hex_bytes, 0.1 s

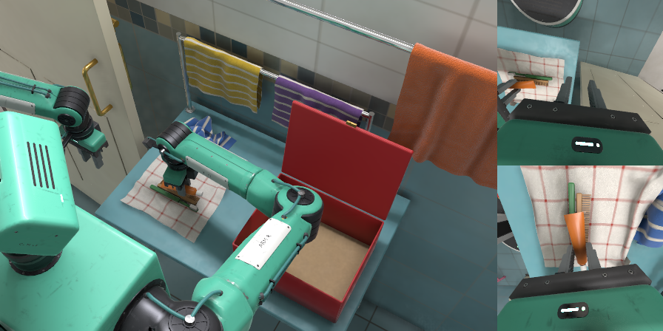R -194 1267 816, -1 100 -1, 33 1 95, 24. L -421 1164 836, -1 100 -1, -85 -1 53, 33. Base. Camera 1328, -1 82 57, 100 1 0

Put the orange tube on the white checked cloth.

84E81782E7FE7F188ECF9800800800800800800B41800800800
